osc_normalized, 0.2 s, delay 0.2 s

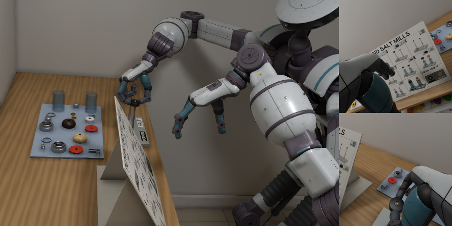R 657 -177 153, -2 37 -93, 100 6 0, 17, tips 25 32 133, 26 83 135, 9 56 79. L 563 211 252, 0 0 -100, -100 0 0, 119, tips 22 14 152, 30 -130 154, 6 -130 154. Base. Camera 1065 1231 809, -33 -85 -42, -94 30 13

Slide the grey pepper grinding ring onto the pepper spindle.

[0.000, 0.002, -0.182, 0.000, 0.000, 0.000, 0.97, 0.000, 0.000, 0.000, 0.000, 0.000, 0.000, 0.000, 0.000, 0.000, 0.000, 0.000, 0.000, 0.000, 0.000, 0.000, -1.00, 0.000, 0.000, 0.000, 0.000, 0.000, 0.000, 0.000, 0.000, 0.000, 0.000, 0.000, 0.000]
